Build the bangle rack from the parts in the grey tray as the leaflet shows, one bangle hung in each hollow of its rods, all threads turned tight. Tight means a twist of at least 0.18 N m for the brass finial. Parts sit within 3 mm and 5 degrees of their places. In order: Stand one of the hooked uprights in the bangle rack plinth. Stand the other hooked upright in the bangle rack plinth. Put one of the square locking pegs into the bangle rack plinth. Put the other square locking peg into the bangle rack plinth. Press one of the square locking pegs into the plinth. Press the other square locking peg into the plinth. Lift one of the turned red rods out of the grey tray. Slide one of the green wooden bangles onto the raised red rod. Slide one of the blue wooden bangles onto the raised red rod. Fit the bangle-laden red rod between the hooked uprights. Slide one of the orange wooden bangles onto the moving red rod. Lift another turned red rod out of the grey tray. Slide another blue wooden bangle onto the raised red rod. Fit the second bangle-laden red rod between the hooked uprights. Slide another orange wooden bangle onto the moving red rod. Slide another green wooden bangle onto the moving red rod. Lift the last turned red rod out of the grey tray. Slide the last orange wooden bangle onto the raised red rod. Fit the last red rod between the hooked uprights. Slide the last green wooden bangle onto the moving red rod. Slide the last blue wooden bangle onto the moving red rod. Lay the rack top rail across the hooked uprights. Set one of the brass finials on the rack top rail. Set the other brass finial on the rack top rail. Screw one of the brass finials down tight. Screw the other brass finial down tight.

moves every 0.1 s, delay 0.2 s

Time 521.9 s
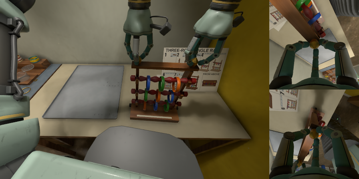C549 R556549330500600500478500402029t500477647i521503646m485518646e603495277 L503549335500600500482500402029t500524647i514483646m480495645e436497316 E510548

R500494499t500499500m496498500 L499495499t500501500i505502500m498496501
R500489499 L499490499
R500480498500501500500i500501500m498499500 L499480498
R500473497500503501500 L499474496501501500500
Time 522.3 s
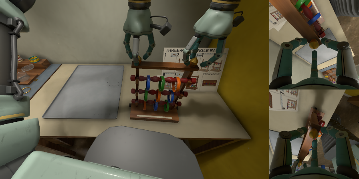C549 R556548330500600500478500402045t500469647i527514647m475516646e603495277 L503548335500600500482500402045t500531647i525484647m474486646e436496315 E510548

R500471492502511502500 L498473488502504500500
R501476485503520504500 L496477479504508500500
R501485476505533506500 L494486466506513501500
R501493470507543509500 L492493456508517501500
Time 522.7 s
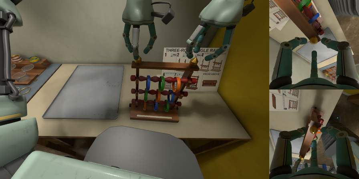C549 R556540329499600501474501404045t500469647i527515647m473515646e601492275 L503541334500600501480501402045t500531647i527484647m474485647e436492312 E510548

R501499466508550510500 L491499448510520502500e484488485
R501500464508552511500 L491502446510520502500
R500501463508553511500 L491503448510520502500
R500501463508554511500e521504468 L491503452509518501500
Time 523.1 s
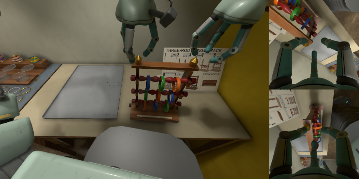C549 R556537321492599511432503426046t500469647i527515647m473515646e610493266 L501538320500599510462509408045t500531647i527484647m474485647e431488307 E510548

R499501464508554511500e516501469 L492502462507515501500
R499501465508554512500e511498471 L494501472505511501500
R498501466508552511500 L496500484
R499501468507549510500
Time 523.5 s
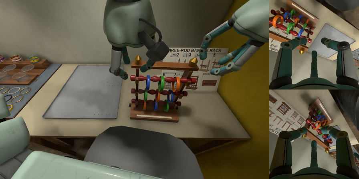C549 R557538308492596527402497483046t500469647i527515647m473515646e619495254 L498539304502597522442519421045t500531647i527484647m474485647e428484303 E510548

R499501474506539508500
R499500481504528506500
R499500489502516504500
hold
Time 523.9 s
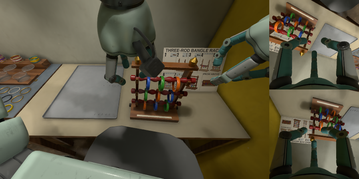C549 R557538298500592539410483540046t500469647i527515647m473515646e620492247 L497539300502597524438520424045t500531647i527484647m474485647e428483302 E510548

hold
hold
hold
hold
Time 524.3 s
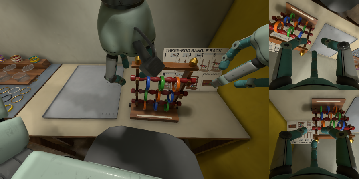C549 R557539295503591541417479552046t500469647i527515647m473515646e620492245 L497539300502597524438520424045t500531647i527484647m474485647e428483302 E510548

hold
R498499499
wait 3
R496490504507502498500t500504500i497499500m503499500
R492483510513505496500t500506500i496498500m504498500e489490506
R489478514517506495500t500506500i496498500m504498500e485490516
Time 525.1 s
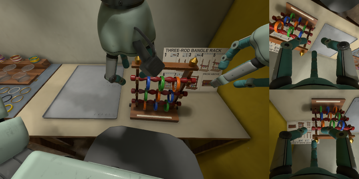C549 R557539295503591541417479552045t500470647i527515647m473515646e620492245 L497539300502597524438520424045t500531647i527484647m474485647e428483302 E510548

R488479516517506495500t500506500i496498500m504498500e487502538
R489479518516506495500t500506500i496498500m504498500e487508547
R489480519516506496500t500506500i496498500m504498500e484508545
R489480518516506497500t500506500i496498500m504497500e482502534
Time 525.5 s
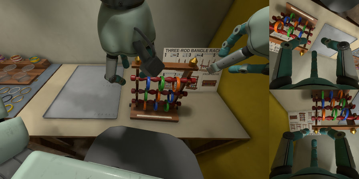C548 R554531301511581557419474553033t500478647i522513647m478513646e616489250 L497539300502597524438520424045t500531647i527484647m474485647e428483302 E510548

R489479519517505498500t500506500i496498500m504497500e483500526
R492474528521505503500t500506500i496497500m504497500e491508526
R499474534522502510500t500506500i496497500m504498500e507525525
R517488521512496522500i496497500m504498500e540556514
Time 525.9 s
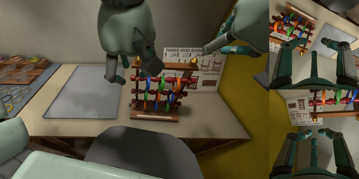C549 R551524309518568571422466552021t500485647i518510647m482510647e610490263 L497539300502597524438520424045t500531647i527484647m474485647e428483301 E510548

R534506502497489532500i495498500m504498500
R541522492484485539500i495498500m504498500
R536531493476484542500i495498500m505497500
R527537500473486542500t500501499i499499499m501499499
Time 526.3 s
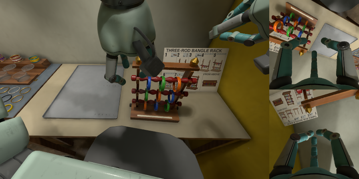C549 R556521315495563577433441544010t500490647i513507647m487507647e620506269 L497539300502597524438520424045t500531647i527484647m474485647e428483301 E510548

R520541507471487542500t500505498i495497497m505497497e529584476
R517544511471489542500t500500499i498499500m502499500e521575473
R516546512470491543500t500499501
R516549512469493545500t500498501i500500501
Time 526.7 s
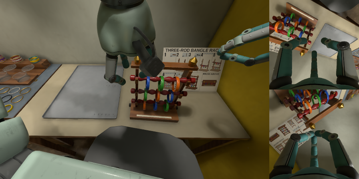C549 R565535315448569550459429557002t500493646i508505645m491505645e636540262 L497539300502597524438520424045t500531647i527484647m474485647e427483302 E510548

R515552512468494546500
R514554512467495545500
R511553511468495544500
R505545510472496537500
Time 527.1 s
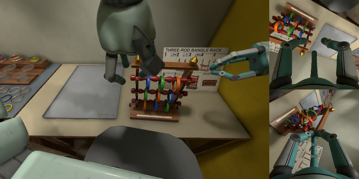C549 R570552319412543521491441581003t500491647i508505647m492505647e640563253 L497539300502597524438520424045t500531647i527484647m474485647e427483301 E510548

R498535507478497529500
R492521504487498518500
R489510501494499509500
R491502500
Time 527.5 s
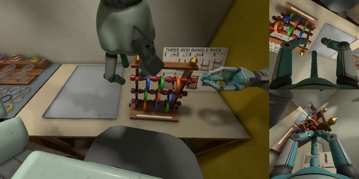C549 R572566322400505508507470595003t500491647i508505647m492505647e636582250 L497539300502597524438520424045t500531647i527484647m474485647e427483301 E510548

R494499499
hold
L499499499
hold
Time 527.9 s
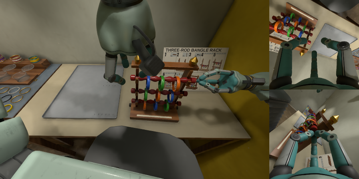C549 R569568323400500508507474596003t500491647i508505647m492505647e634586251 L497539300502597524438520424045t500531647i527484647m474485647e427483301 E510548

hold
R497498499
R495498499499500500500
R493498499
R492499499
R492499499
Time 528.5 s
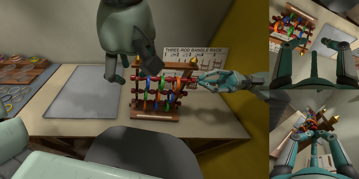C549 R568568323400500508507474596003t500491647i508505647m492505647e634586251 L497539300502597524438520424045t500531647i527484647m474485647e427483301 E510548

R493499499
R495498499
R496498499
R500498499
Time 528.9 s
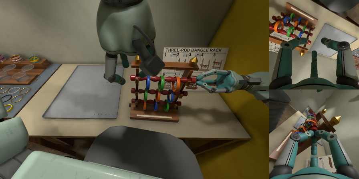C549 R566568323400500508507474596003t500491647i508505647m492505647e634587251 L497539300502597524438520424045t500531647i527484647m474485647e427483301 E510548

R504499498
R507499498
R508499498
R505498499
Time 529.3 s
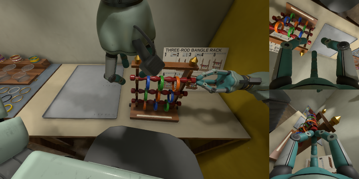C549 R567568323400500508507474596003t500491647i508505647m492505647e634586251 L497539300502597524438520424045t500531647i527484647m474485647e427483301 E510548

R502498499500499500500
hold
hold
hold
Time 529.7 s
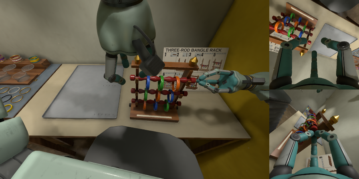C549 R569568323400500507507475596003t500491647i508505647m492505647e634586251 L497539300502597524438520424045t500531647i527484647m474485647e427483301 E510548

R503499498
R508500498
R513509498
R514520498e497507496
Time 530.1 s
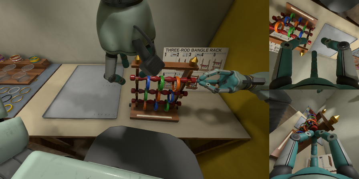C549 R570568322400500507507475596003t500491647i508505647m492505647e634586251 L497539300502597524438520424045t500531647i527484647m474485647e427483301 E510548

R508537498
R500547499
R491547499
R487536500
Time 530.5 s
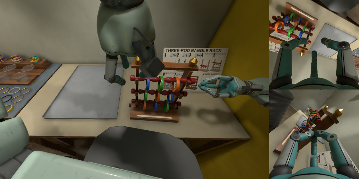C549 R574577322400500507507474596003t500491647i508505647m492505647e634588249 L497539300502597524438520424045t500531647i527484647m474485647e427483301 E510548

R486520500
R488508500
R492501499
hold
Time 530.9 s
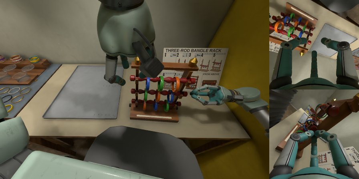C549 R570590322400500507507475596003t500491647i508505647m492505647e631594248 L497539300502597524438520424045t500531647i527484647m474485647e427483301 E510548

hold
hold
R497498500
R495498500500501500500
R492498500
